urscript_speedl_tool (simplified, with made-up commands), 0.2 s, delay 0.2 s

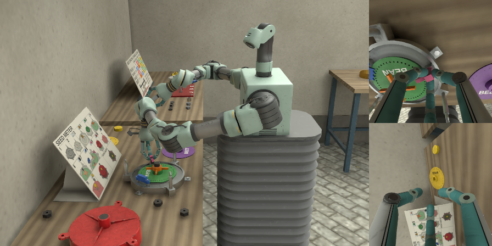R -205 608 1854, -78 57 25, 32 71 -63, 38, tips 0 -27 147, 23 14 146, -23 13 146. L -178 775 1558, 5 100 -6, -30 7 95, 10, tips 0 11 145, 12 -7 146, -12 -8 145. Base. Camera 844, -1 37 93, 100 3 0

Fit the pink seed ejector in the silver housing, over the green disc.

right: speedl(in_tool([0.000, 0.000, 0.000, 0.00, 0.00, 0.00]), a=5)
right: rq_move(188)
right: set_thumb([0.000, 0.000, 0.000])
right: set_index([0.000, 0.000, 0.000])
right: set_middle([0.000, 0.000, 0.000])
left: speedl(in_tool([-0.001, 0.001, 0.001, 0.00, 0.00, 0.00]), a=5)
left: rq_move(255)
left: set_thumb([0.000, 0.000, 0.000])
left: set_index([0.000, 0.000, 0.000])
left: set_middle([0.000, 0.000, 0.000])
set_base([0.000, 0.000, 0.00])
